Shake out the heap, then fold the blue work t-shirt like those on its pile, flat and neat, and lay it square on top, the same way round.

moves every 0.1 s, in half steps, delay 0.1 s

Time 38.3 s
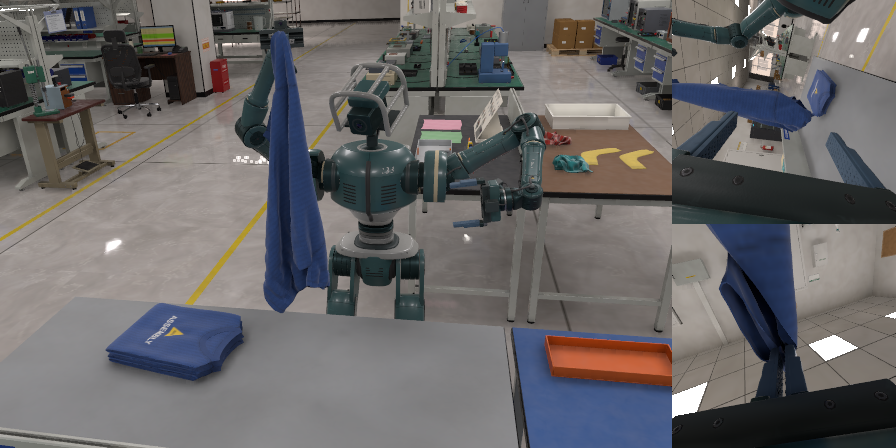C524 R467542611509491401600500509005e431615679 L576663634401512507512599498110e646627697

hold
hold
hold
hold
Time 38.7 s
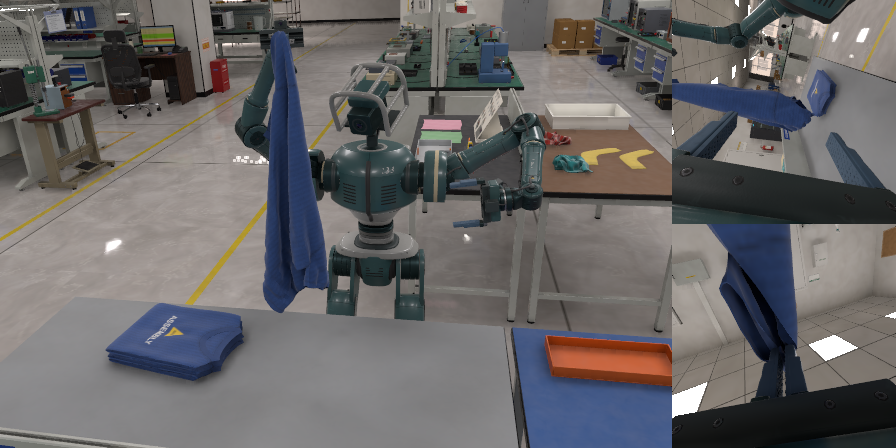C524 R467542611509491401600500509005e431615679 L576663634401512507512599498110e646627697

hold
hold
hold
hold
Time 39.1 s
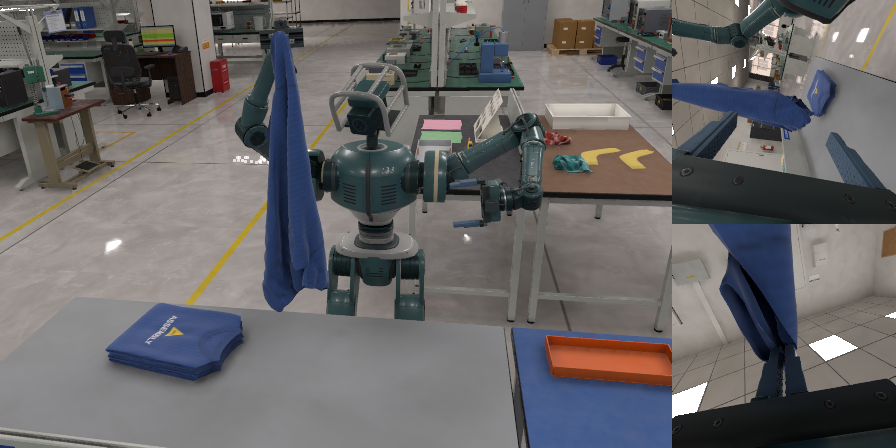C524 R467542611509491401600500509005e431615679 L576663634401512507512599498110e646627697

hold
hold
hold
hold
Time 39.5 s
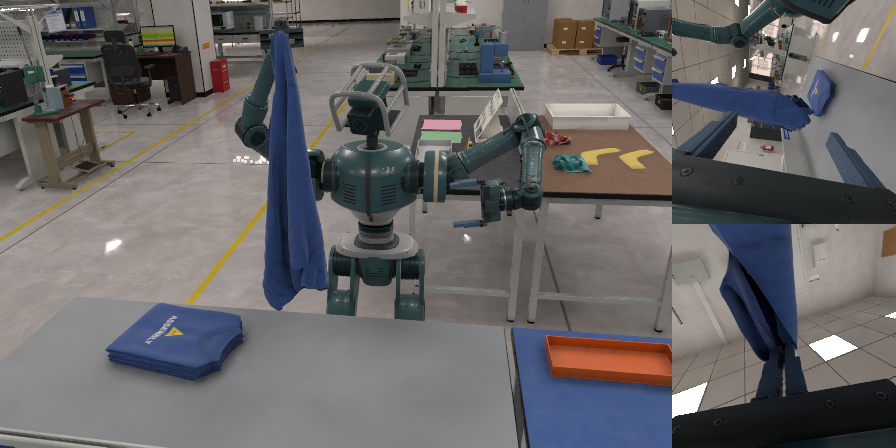C524 R467542611509491401600500509005e431615679 L576663634401512507512599498110e646627697

hold
hold
hold
hold
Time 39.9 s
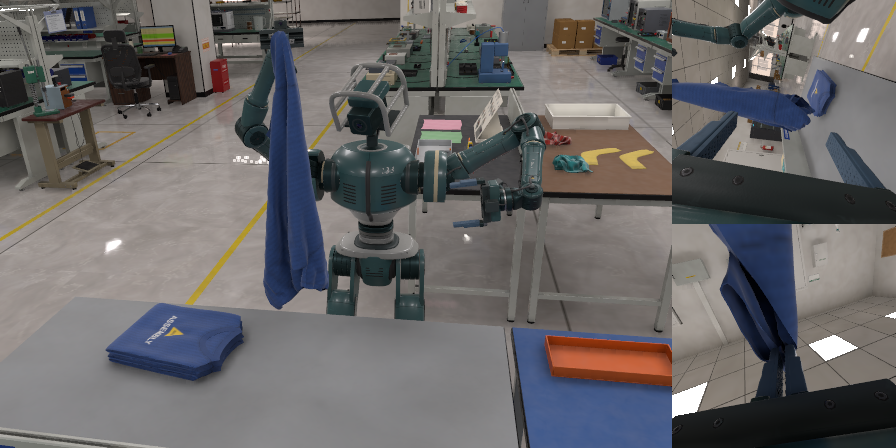C524 R467542611509491401600500509005e431615679 L576663634401512507512599498110e646627697

hold
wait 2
R498502497500504500500
R494504494500508500500
R491508490500510500500
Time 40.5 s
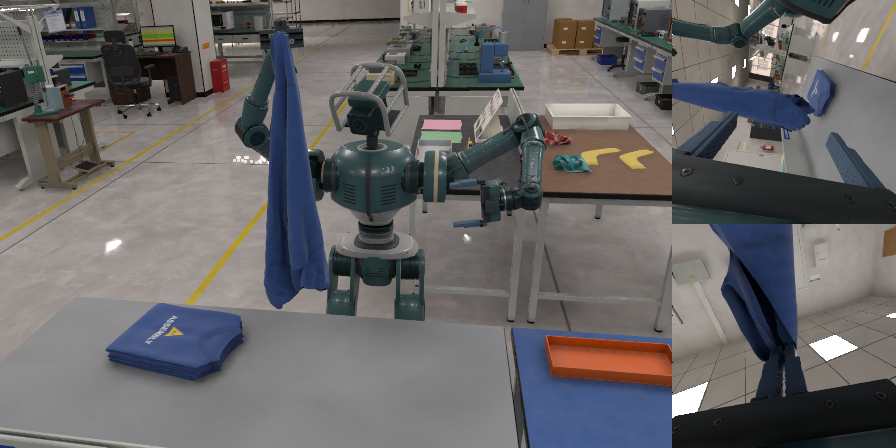C524 R467542611508492401600500508005e431615679 L576663634401512507512599498110e646627697

R486514486499514498500
R479518480499518498500
R478520478500522500500
R478520478500522500500
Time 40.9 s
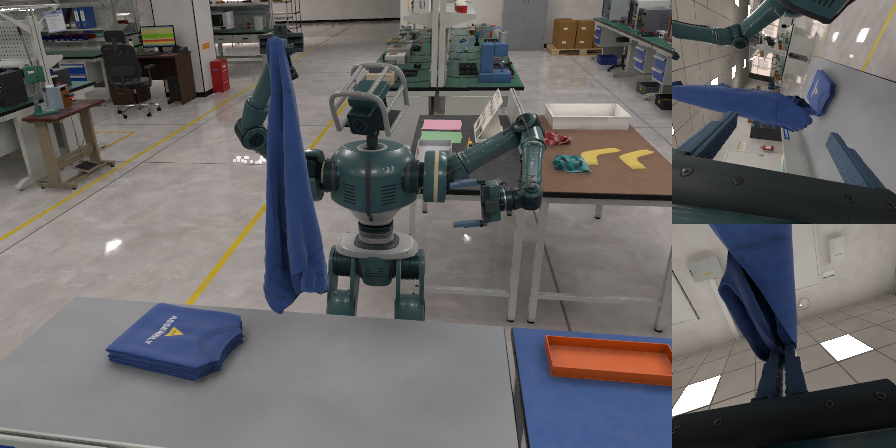C524 R464545608498491400600499498005e431616678 L576663634401512507512599498110e646627697

R479520480498522501500
R477520480500522500500
R477520480500522500500
R478520478500522500500
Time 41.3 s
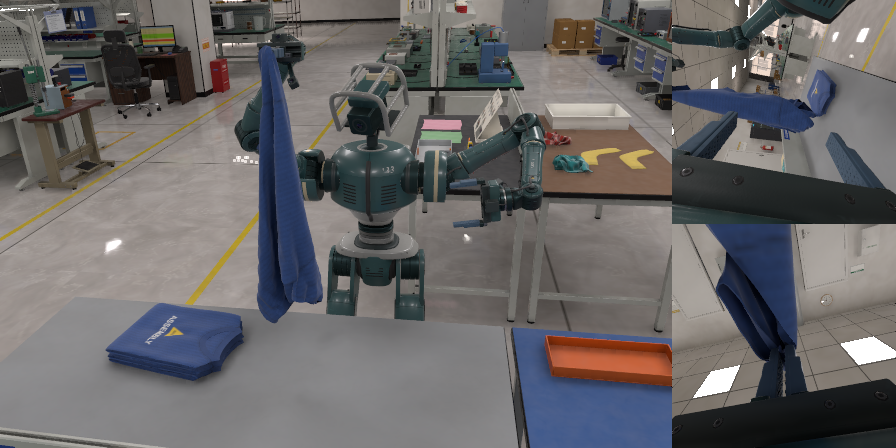C524 R459550603481491402598500481005e431617676 L576663634401512507512599498110e646627697

R479520480500522500500
R479520480500522500500
R479520480500522500500
R478518481500522500500
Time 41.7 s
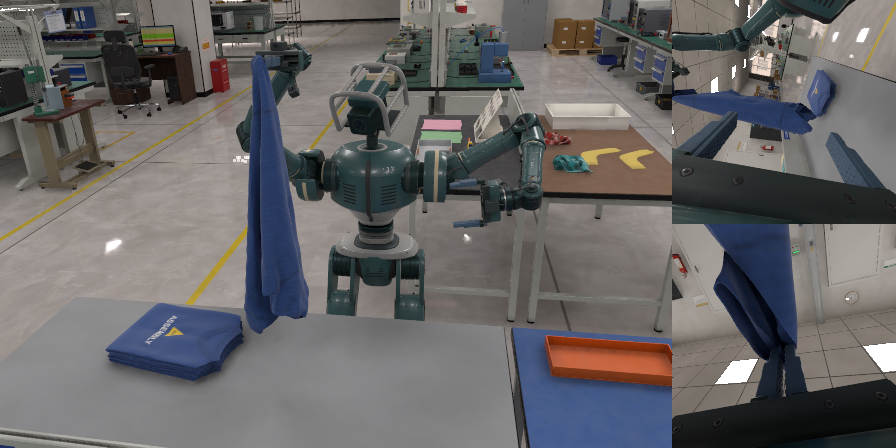C524 R454554599465491407594500465005e432618675 L576663634401512507512599498110e646627697

R478518481500522500500
R479520480500524500500e512498497
R479520480500524500500e514498495
R479520483500522500500
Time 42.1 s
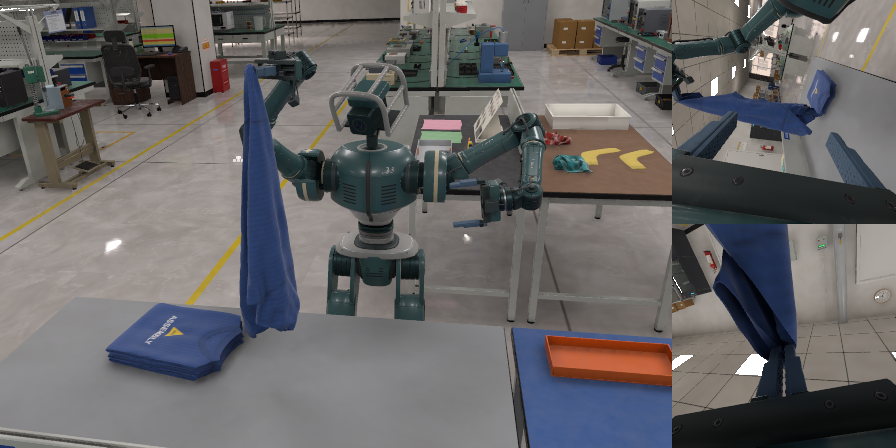C524 R449559594449491414586500449005e435618673 L576663634401512507512599498110e646627697

R479520483500522500500
R479520483500522500500
R481520482500522500500
R483518482500518500500
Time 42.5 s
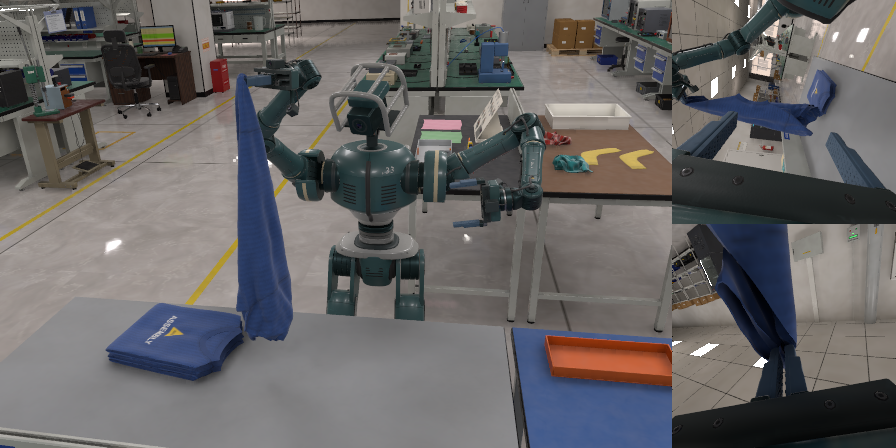C524 R445563590436491424576500435005e439618670 L576663634401512507512599498110e646627697

R486514486500516500500
R487510492498512501500
R492506496498508501500
R496504498500504500500
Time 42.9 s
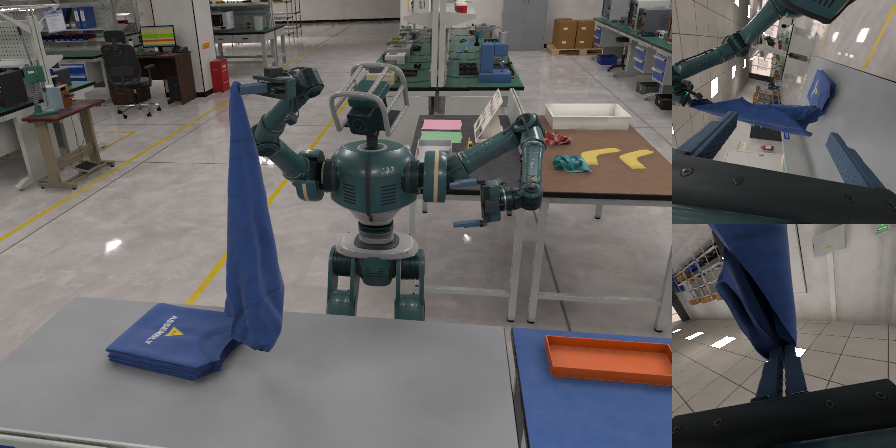C524 R441566587427491432568499427005e442619668 L576663634401512507512599498110e646627697

hold
hold
hold
hold
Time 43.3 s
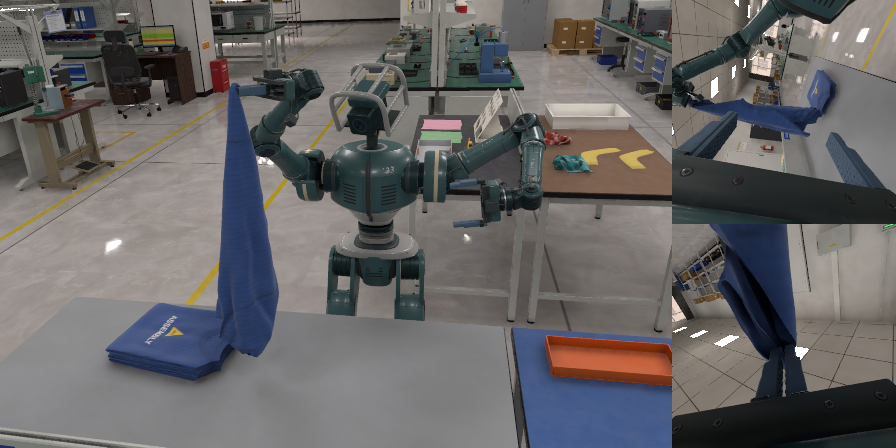C524 R441567587426491434567499425005e443619667 L576663634401512507512599498110e646627697

hold
hold
hold
hold
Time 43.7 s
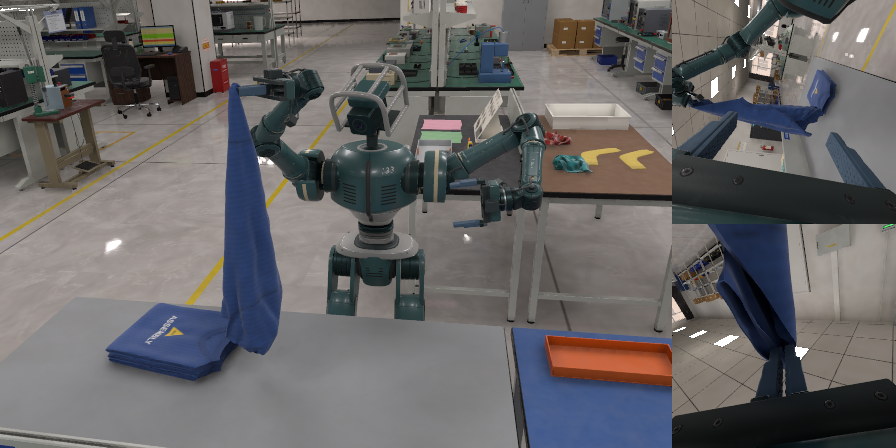C524 R441567587426491434567499426005e443619667 L576663634401512507512599498110e646627697

L501504494498498501500
L501510487494494502500
L501516480491490504500e514526500
L501520473489486505500e520538501
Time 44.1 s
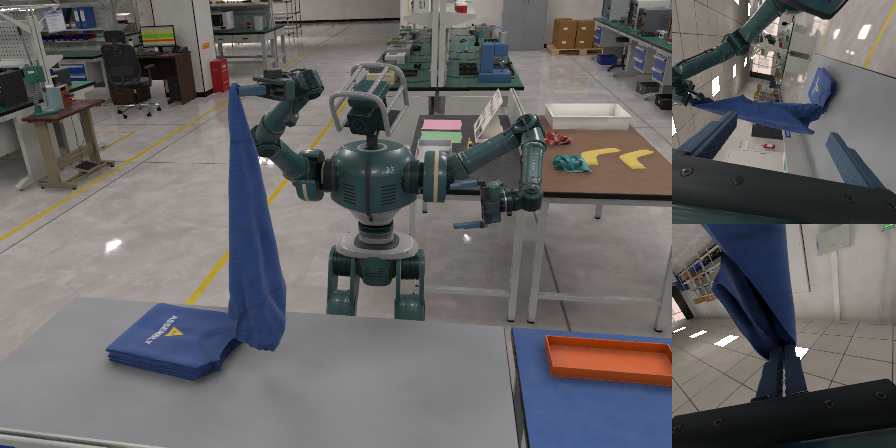C524 R441567587426491434567499426005e443619667 L576664632401511505511599496110e646628697

L501524466486484505500e521542498
L498530458485480503500e522548497
L495536453483478504500e522558490
L490542449482476505500e520566484
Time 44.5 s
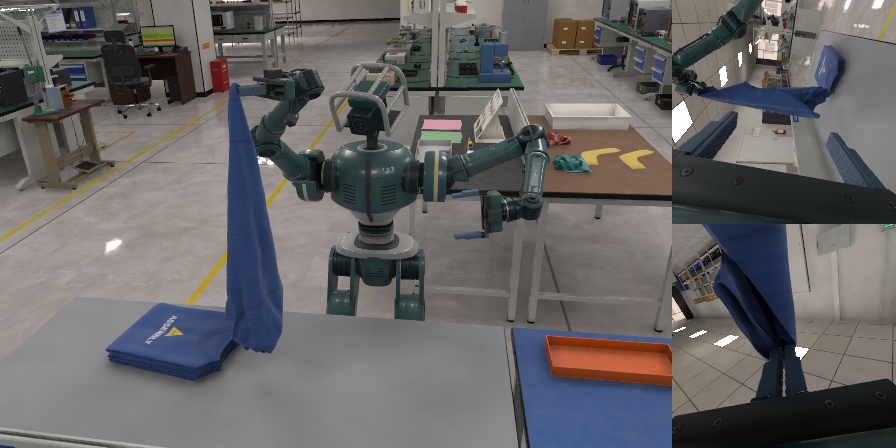C524 R441567587426491434567499426005e443619667 L576670625401508492509599487110e651638696

L486546444481474503500e519570485
L480548441481474501500e514576478
L471552440483474500500e510582472
L461554439482474498500e504588463
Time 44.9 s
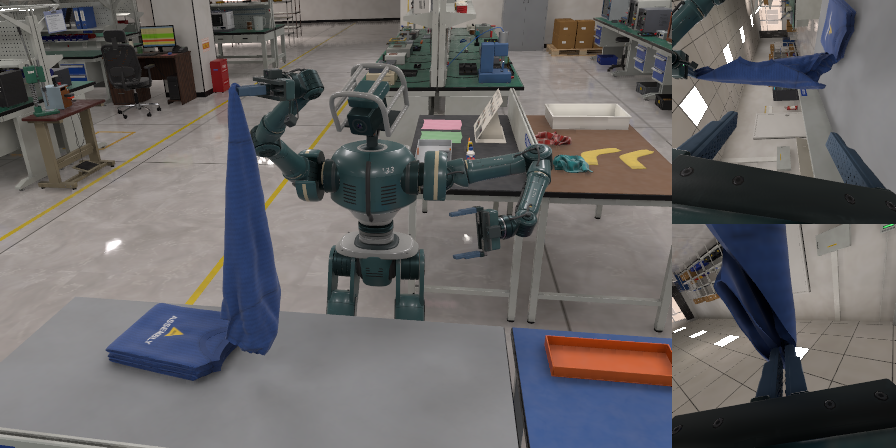C524 R441567587426491434567499426005e443620667 L573680613404503473510596474110e655654692

L450554440481476493500
L436554441482476491500
L425552447483478490500e476584444
L414548454483482485500e466582439
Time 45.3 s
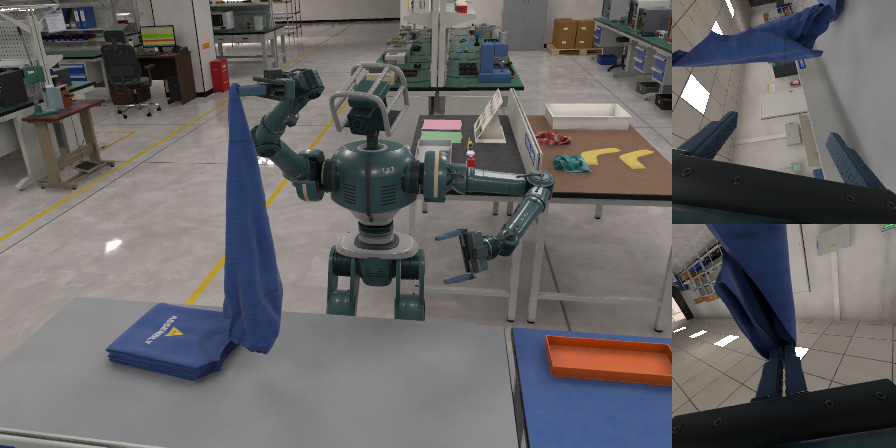C524 R441567587426491434567499426005e443619667 L562692599410501456519591463110e654674683

L402542462483484482500e455576434
L393536471484486480500
L387528482483488475500
L382520493482492473500
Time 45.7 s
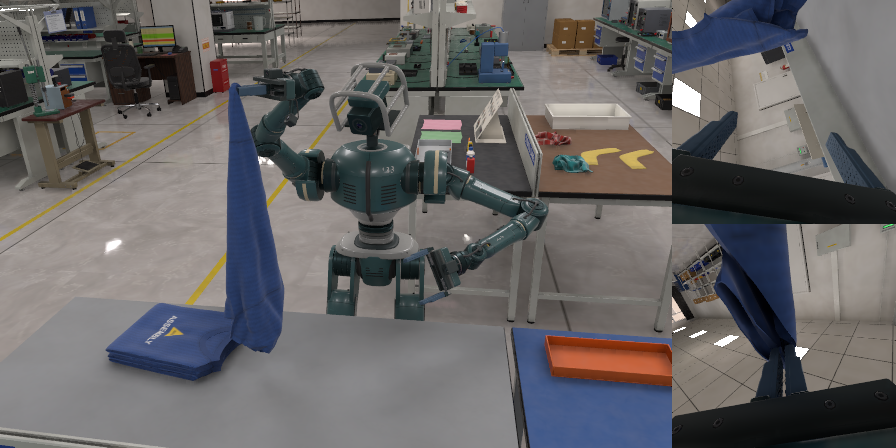C524 R441567587426491434567499426005e443619667 L542701590416505445534582455110e645690668

L383512502479494473500
L385504512477496470500
L387498523477498470500e413524435
L393490531477500470500e410518442
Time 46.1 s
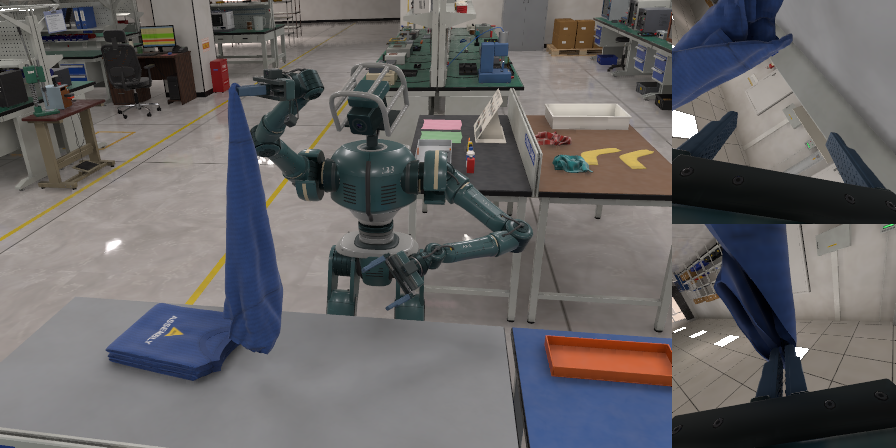C524 R441567587426491434567499426005e443619667 L516704590421513440553566446110e628699652

L402486537475500471500e412508448
L413484542475500471500
L421482544477500472500
L431480544476502475500
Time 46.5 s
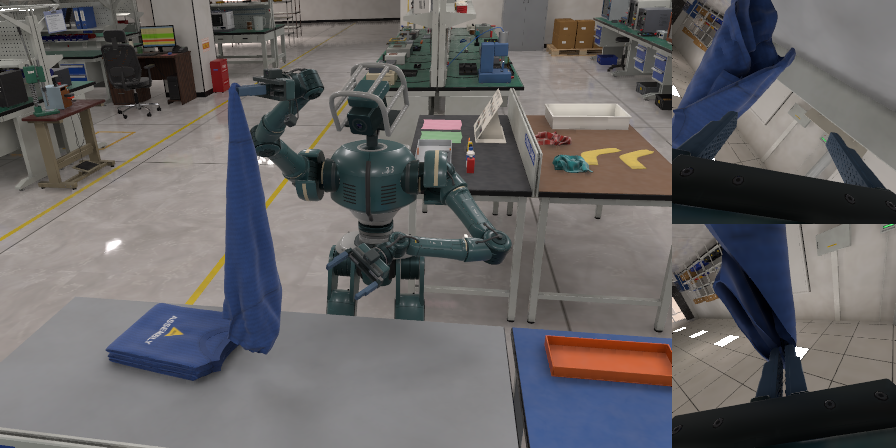C524 R441567587426491434567499425005e443619667 L494702597425519436565541436110e609702640

L443480544477502477500
L453482541478500478500
L460482537481500482500
L466484532483500485500
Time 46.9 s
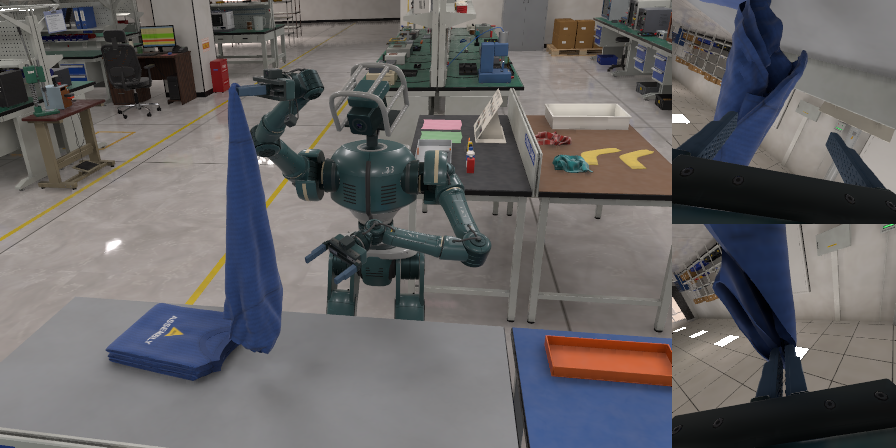C524 R441567587426491434567499425005e443619667 L481697607429521433570517430110e593699634

L476488528487500487500
L483492521491500490500e472484490
L488492515494500494500
L493496507496500498500
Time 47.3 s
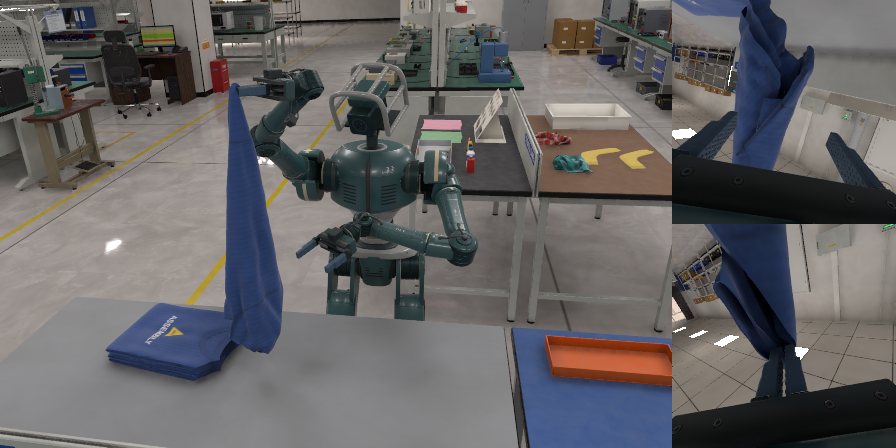C524 R441567587426491434567499425005e443619667 L475695613431521431571502429110e584696632

hold
hold
hold
hold
L498500497500498500495
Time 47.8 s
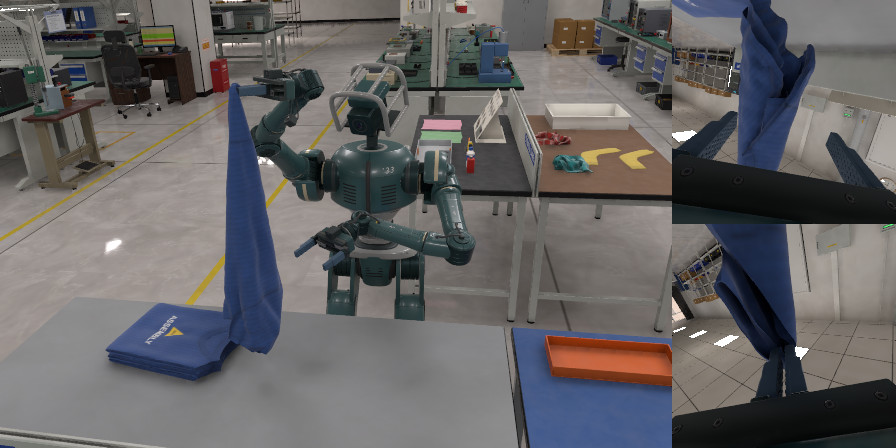C524 R441567587426491434567499426005e443619667 L474694614431521431571500429110e582696631

L492500491498494501485
L484502484497490502500
L479504480497488502483
L474504476497484502500
